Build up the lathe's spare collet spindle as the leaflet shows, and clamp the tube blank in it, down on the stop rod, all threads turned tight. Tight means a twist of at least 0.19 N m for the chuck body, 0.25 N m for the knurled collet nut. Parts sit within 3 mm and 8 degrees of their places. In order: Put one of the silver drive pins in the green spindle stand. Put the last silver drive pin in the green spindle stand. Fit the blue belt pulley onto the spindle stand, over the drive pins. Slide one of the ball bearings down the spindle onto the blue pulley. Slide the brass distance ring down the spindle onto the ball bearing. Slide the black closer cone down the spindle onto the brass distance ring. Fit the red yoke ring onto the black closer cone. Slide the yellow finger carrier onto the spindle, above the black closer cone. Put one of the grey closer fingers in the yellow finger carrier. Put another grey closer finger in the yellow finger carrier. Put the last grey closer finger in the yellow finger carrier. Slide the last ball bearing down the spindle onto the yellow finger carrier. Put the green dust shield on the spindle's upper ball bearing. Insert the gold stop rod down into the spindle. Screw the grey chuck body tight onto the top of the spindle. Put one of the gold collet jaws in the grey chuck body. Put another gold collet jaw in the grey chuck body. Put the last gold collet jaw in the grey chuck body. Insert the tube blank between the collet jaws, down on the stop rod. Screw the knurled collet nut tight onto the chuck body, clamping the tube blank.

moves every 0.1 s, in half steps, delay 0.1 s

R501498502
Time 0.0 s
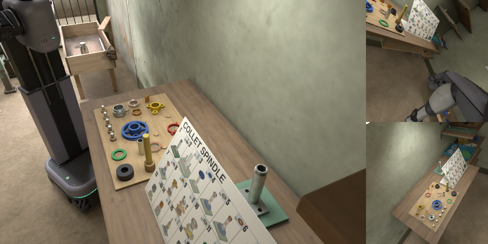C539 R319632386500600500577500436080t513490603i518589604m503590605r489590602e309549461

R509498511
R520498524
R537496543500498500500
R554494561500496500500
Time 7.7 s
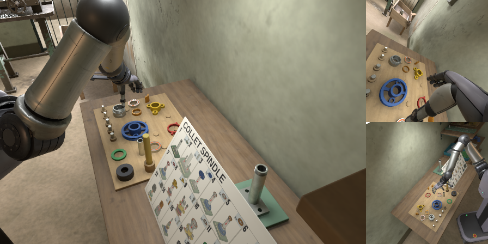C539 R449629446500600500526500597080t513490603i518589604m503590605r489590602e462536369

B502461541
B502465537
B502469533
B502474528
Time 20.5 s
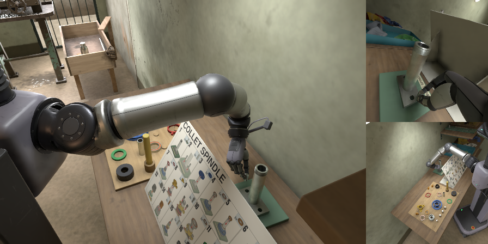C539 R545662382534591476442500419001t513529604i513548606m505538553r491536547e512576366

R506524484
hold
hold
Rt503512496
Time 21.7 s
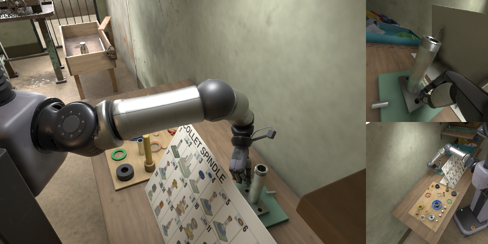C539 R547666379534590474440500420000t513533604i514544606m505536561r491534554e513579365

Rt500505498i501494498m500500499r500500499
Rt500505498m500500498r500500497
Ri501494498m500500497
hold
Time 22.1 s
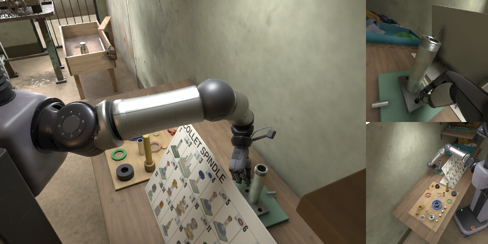C539 R547666379534590474440500420000t513534604i514542605m505537560r491534554e513579365

R490486507t500502499i500498499
R480470518t500494500i499507501m500500501r500500501
R470444531t500488500i498516501m500500503r500500503
R465422540t500488500i499514500
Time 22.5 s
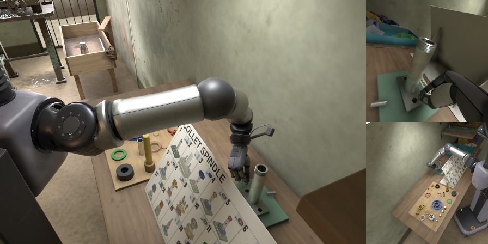C539 R545663381534590474440500420000t513532604i514545606m505537560r491534553e513578365

R475396537
R493378527i500504499m500500501
R519376509500492500500e483436486
R542386490501482502500e473422494
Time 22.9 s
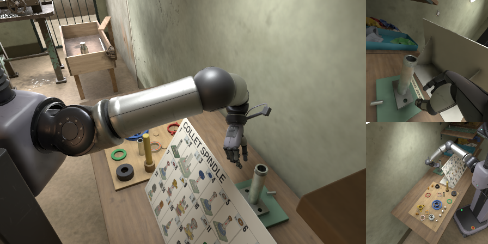C539 R542647387535590475440500420013t513521604i513557605m505537562r491534556e512571363

R550412480502464504500e464414503
R548438474503446507500e459412505
R541460475501432508500e453416508
R535474476502426510500e449420509
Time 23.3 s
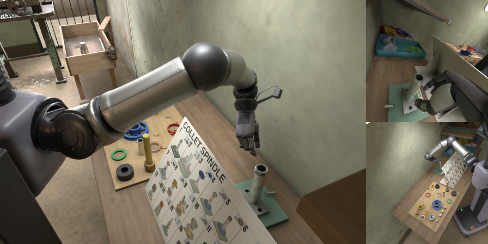C539 R550634384536592484459501409014t513521604i513558605m505537562r491534556e507558362

R531482477502424510500e447426513
R530486478500424511500e447434515
R528490479500422509500e447442519
R527494481498422510500e451452522
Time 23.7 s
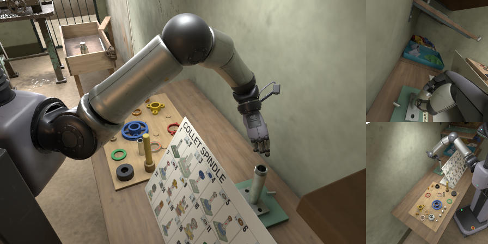C539 R556631381534594500500500400014t513521604i513558605m505537562r491534556e499545364

R527496481498422510500e455460527
R526500484496424511500e458470530
R524502485495424509500e465478533
R523504488495422509500e473486532
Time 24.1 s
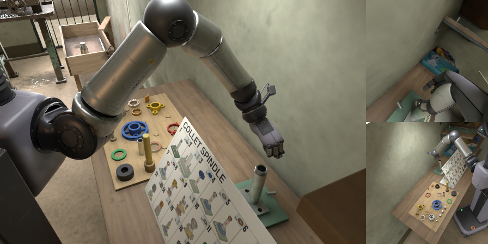C539 R560631378526596512542500409014t513521604i513558605m505537562r491534556e491538368

R521506488494422507500e484492518
R521508488492422508500e495498509
R519512489492424506500e503506507
R517512490492424506500e508512512
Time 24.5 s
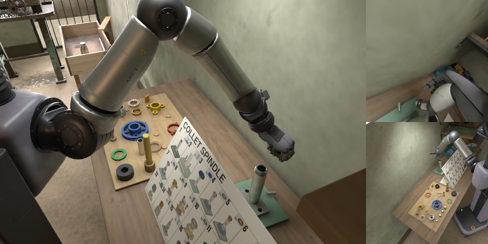C539 R564632377515597518577500436014t513521604i513558605m505537562r491534556e487536372

R516516491491424504500e506528557
R515516493491422504500e507542576
R514516496490422502500
R511518500490422502500
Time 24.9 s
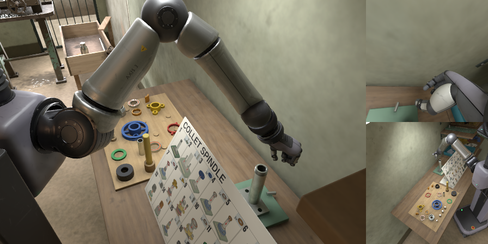C539 R566635375505599516596500474014t513521604i513558605m505537562r491534556e488540378

R510522498491422500500
R509524496490422498500
R507524497490424498500
R504526500489424496500
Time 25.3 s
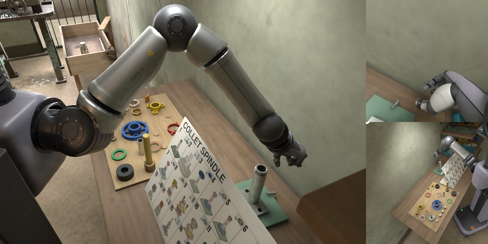C539 R568639374498599511599500517014t513521604i513558605m505537562r491534556e493546380

R503528501491424495500
R503530501491422495500
R500532500493422494500
R498534501492422492500
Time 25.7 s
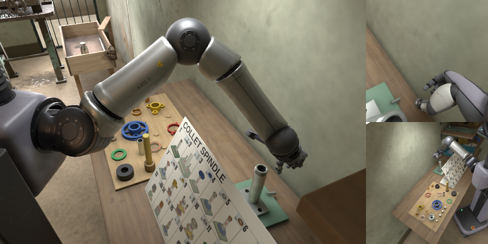C539 R569644374497600504582500557014t513521604i513558605m505537562r491534556e499550375

R495536504494424492500
R494538505494424492500
R492540506494424492500e531552477
R490540507495424489500e530554480
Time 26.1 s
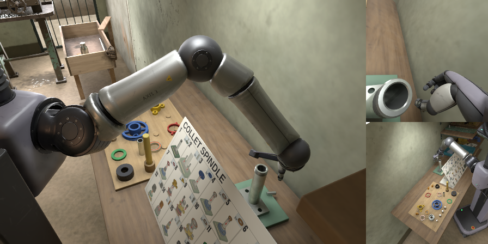C539 R569650375500600500550500586014t513521604i513558605m505537562r491534556e505557369

R489542509497424488500
R487542510498424490500
R486540508500428489500
R486536508500436491500
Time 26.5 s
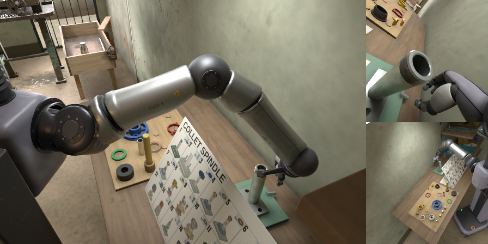C539 R568657376507600499510500600014t513521604i513558605m505537562r491534556e509565366

R488532508501454493500
R488528508500470496500
R490520507
hold
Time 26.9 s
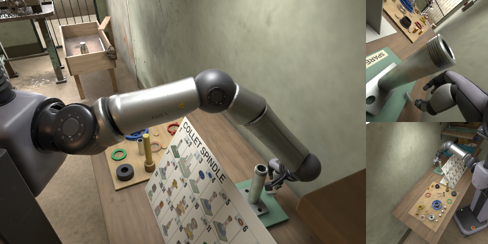C539 R566663377510599502484500599014t513521604i513558605m505537562r491534556e512572363

hold
hold
hold
R498522501
R498544501
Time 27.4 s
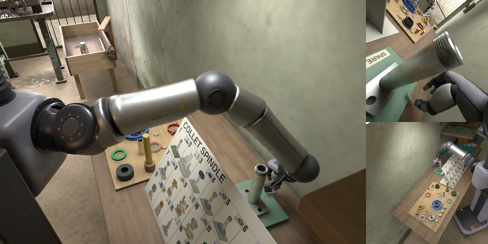C539 R566664378510599502482500598014t513521604i513558605m505537562r491534556e512573363

R497560499
R497558499
R497546499
R498532501
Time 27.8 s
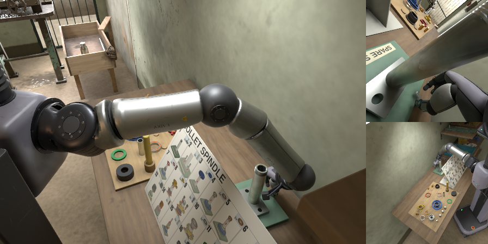C539 R565673378510599502482500598014t513521604i513558605m505537562r491534556e514579360

R498518501
hold
hold
hold
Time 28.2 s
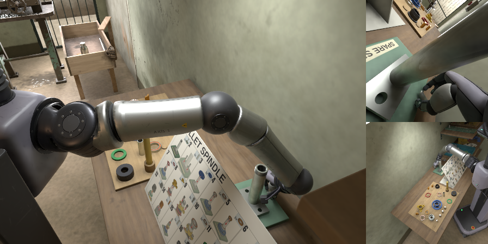C539 R565676378510599502482500598014t513521604i513557605m505537562r491534556e514582359

hold
Rt500505500i500497500
hold
Ri500496500
Rt500506500i500495500
Ri500495500
Rt500506500i500494500
Rt500508499i501493499
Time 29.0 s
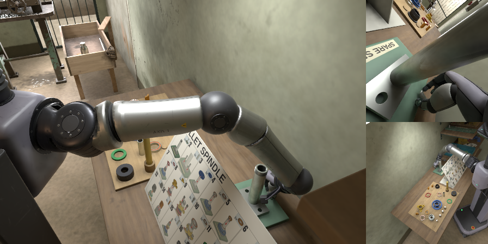C539 R565676378510599502482500598011t512522605i512555606m505537562r491534556e514582359

Rt500509499i501493499
Ri501492499
Rt500509499
Rt500509499i500496500
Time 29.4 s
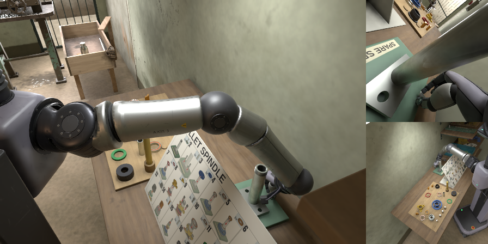C539 R565676377511599501482500598005t512524606i513548605m505537562r491534556e514582359

Rt500510499i500501500
Rt501509498i501497499
Rt501513496i501493497m500500498r500500498
Rt502517494i502489496m500500497
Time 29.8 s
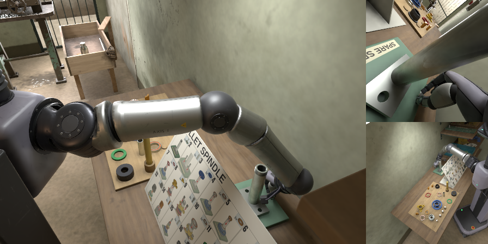C539 R565676377511599501482501598004t512525606i514547605m505537562r491534556e514582359

Rr500500497
R498496505m500500497
R498482505m500500497r500500498
R498460505i501490496r500500498
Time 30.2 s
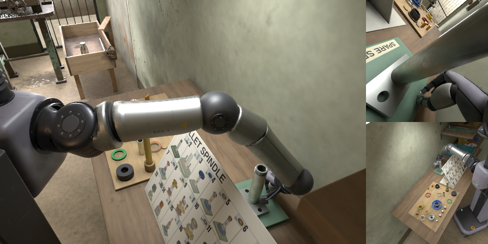C539 R566676377510599502482500598002t512527605i514546605m505537559r491534553e514582359

R496432502m500500497r500500498
R496402500e483434536
R496376500m500500498r500500498
R498360501m500500498r500501498
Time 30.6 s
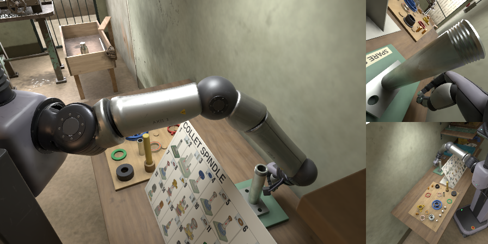C539 R565665378510599502482500598001t512528605i514546605m505537556r491534551e513575362

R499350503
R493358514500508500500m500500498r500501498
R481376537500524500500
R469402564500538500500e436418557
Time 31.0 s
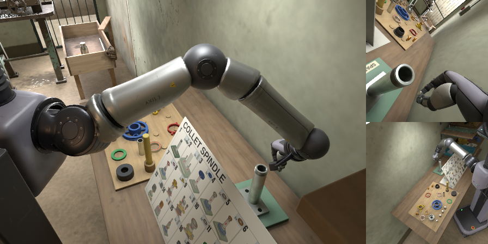C539 R565642379511599502484500599001t512528605i514546605m505537554r491535548e507560368

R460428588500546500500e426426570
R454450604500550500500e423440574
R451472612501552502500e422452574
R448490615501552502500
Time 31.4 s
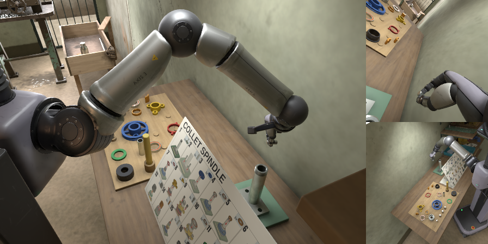C539 R559630393511599499510500600001t512528605i514546605m505537553r491535548e496547378

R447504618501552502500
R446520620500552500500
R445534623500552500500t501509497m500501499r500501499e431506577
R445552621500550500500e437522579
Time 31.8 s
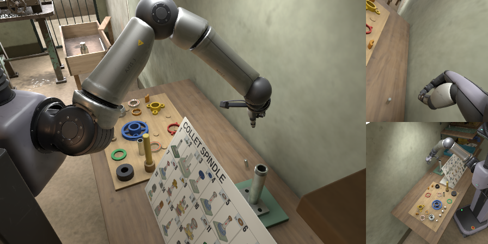C539 R551631412510599496538500592000t513534603i514542604m505537553r491535548e484542389

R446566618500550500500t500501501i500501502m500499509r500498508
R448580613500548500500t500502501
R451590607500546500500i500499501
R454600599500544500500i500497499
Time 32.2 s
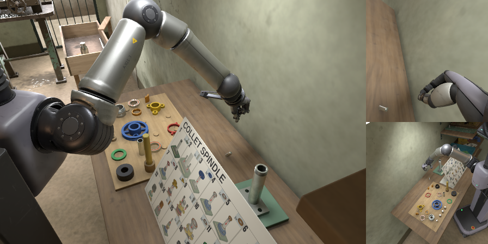C539 R543642431508599493562500578000t513533605i514544606m506536560r491533554e474547402

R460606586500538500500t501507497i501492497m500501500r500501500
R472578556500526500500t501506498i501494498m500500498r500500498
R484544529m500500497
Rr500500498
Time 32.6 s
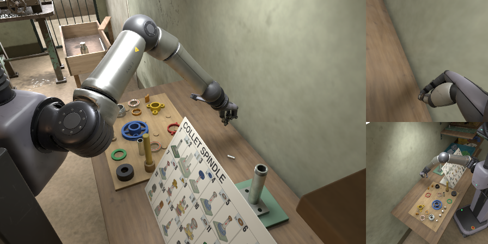C539 R538658444506599491577501564000t513534604i514543605m505537561r491534554e470559412

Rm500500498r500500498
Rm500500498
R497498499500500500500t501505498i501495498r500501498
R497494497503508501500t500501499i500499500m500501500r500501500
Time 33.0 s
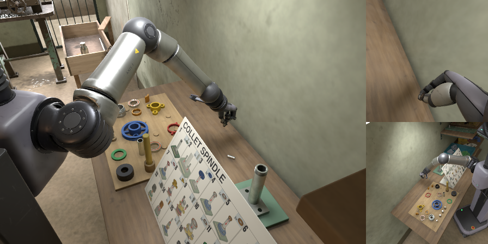C539 R537659444506599492577501563000t513534605i514543605m506536558r491534552e470561413

R498490495506518504500t500493500i499508501m500500503r500500502
R497488488510534507500t500487500i499516501m500500505r500499504
R497488484515546509500t500487500i499515500
R495490478519558509500
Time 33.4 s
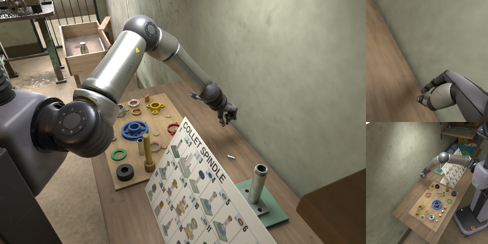C539 R537658444503600494584501554005t512526605i513552606m506536561r491534554e470560412

R493492475524566509500
R492494473525572506500
R491494469527574506500
R490496467528574503500
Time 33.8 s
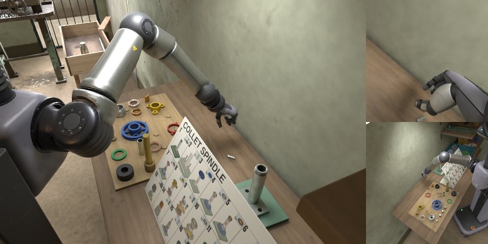C539 R536657440498600507598500520015t512520604i513559606m506537562r491534555e469558412

R489498465526574499500
R487500466527574497500
R488502468525574493500
R487502466526574490500e463516516
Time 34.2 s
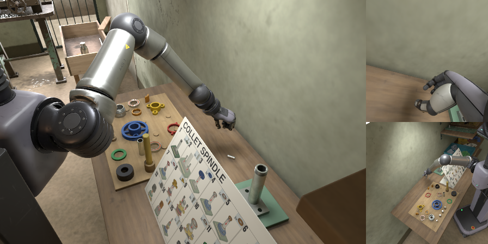C539 R535657435504597522598500479015t512520604i513559606m506537562r491534555e462559415

R485504467526574489500e473514512
R485504467524574485500e480512509
R486504469521576484500e484514509
R485506472520576480500e494512507
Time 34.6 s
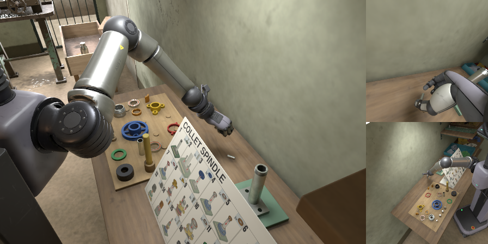C539 R534657430522593530581500441015t512520604i513559606m506537562r491534555e457561417

R485508472517576479500e504514505
R485508472515574476500e516512502
R485508472514574476500e527516501
R485510472511574475500e537520499
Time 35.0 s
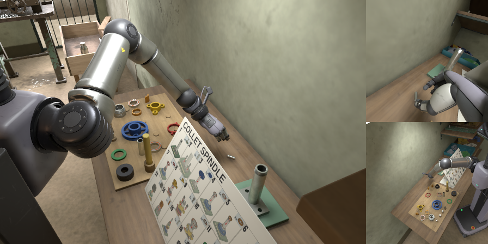C539 R532659426544586525549500413015t512520604i513559606m506537562r491534555e457564418

R486512473508574474500e543526498
R487514475505574472500e554538498
R488514477503574472500e561542495
R488516479499570474500e561552495
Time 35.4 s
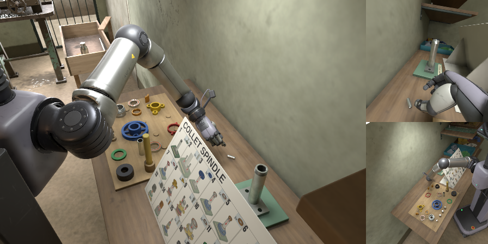C539 R531660421563577506510500400015t512520604i513559606m506537562r491534555e463567418

R490516483498562477500e559552491
R492516486496548482500e549550491
R494516487497532488500e538540492
R496514491499518494500
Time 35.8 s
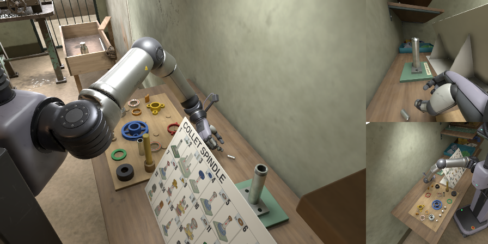C539 R530663418570569483476500403015t512520604i513559606m506537562r491534555e472575417

hold
hold
hold
hold
hold
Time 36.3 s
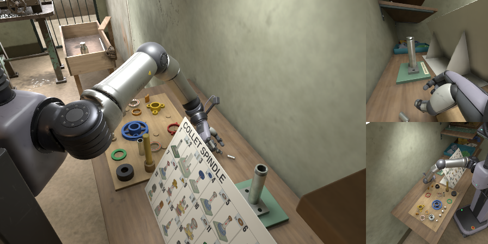C539 R530665417570568479471500404015t512520604i513559606m506537562r491534555e475578416

hold
R499498498
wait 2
B502501498
B511507491
R497498499 B524515479
B537523468
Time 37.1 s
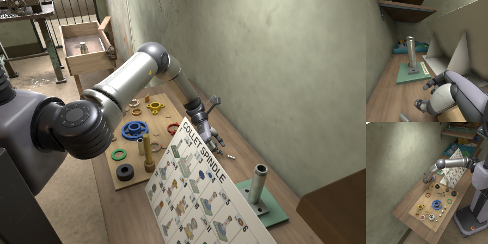C539 R531665417570568478470501405015t512520604i513559606m506537562r491534555e475578417

B545527462
B547529460
B544527462
B536522468
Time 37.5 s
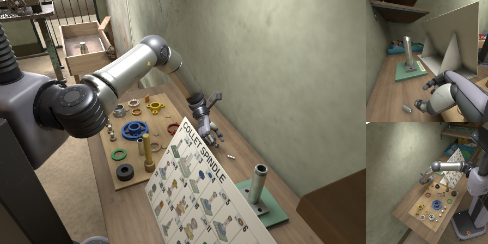C539 R530665424567568470459500409015t512520604i513559606m506537562r491534555e476578428

B524514479
hold
hold
hold
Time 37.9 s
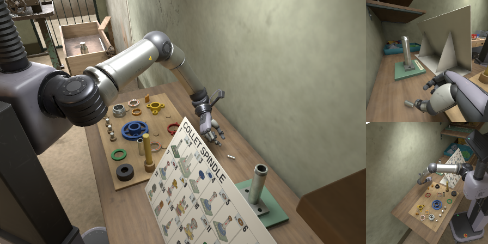C539 R531665427566568466455500411015t512520604i513559606m506537562r491534555e477578435

hold
hold
hold
hold
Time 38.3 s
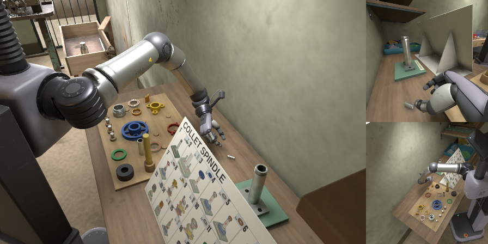C539 R531665426566568467455500411015t512520604i513559606m506537562r491534555e477578435

hold
R513510490
R528524485
R543544479499500498500
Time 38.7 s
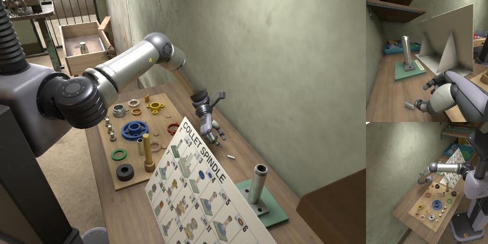C539 R532666426566568467455500411015t512520604i513559606m506537562r491534555e477579435

R545558478
R532564484
R516558491
R503546497
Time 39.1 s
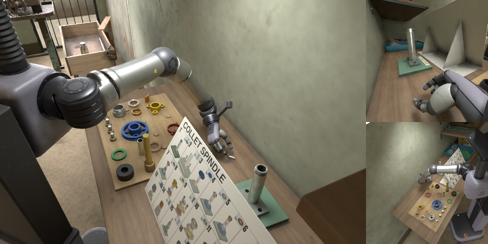C539 R539675423566567466455500411015t512520604i513559606m506537562r491534555e481589433

R499534498
hold
hold
R497502499
